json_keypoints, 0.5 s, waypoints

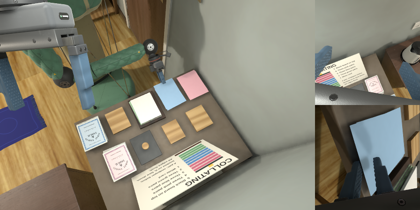R 540 207 825, 76 -17 -62, 61 -14 78, 20. L 760 -239 1591, 62 -38 -69, -67 -71 -21, 110. Base. Camera 946 -195 1859, -28 25 -93, 64 77 2
{"right": {"points": [448.4, 227.4, 899.2, 527.8, 209.5, 808.7, 552.2, 203.9, 840.3]}, "left": {"points": [685.7, -193.5, 1673.4, 716.6, -285.1, 1577.0, 803.7, -192.7, 1604.8]}, "base": [0.0, 0.0, 0.000]}

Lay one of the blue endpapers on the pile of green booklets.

{"right": {"points": [450.0, 226.1, 912.8, 529.3, 208.2, 822.3, 553.8, 202.6, 853.9]}, "left": {"points": [685.6, -193.8, 1673.5, 716.5, -285.4, 1577.2, 803.6, -193.0, 1604.9]}, "base": [0.0, 0.1, 0.000]}
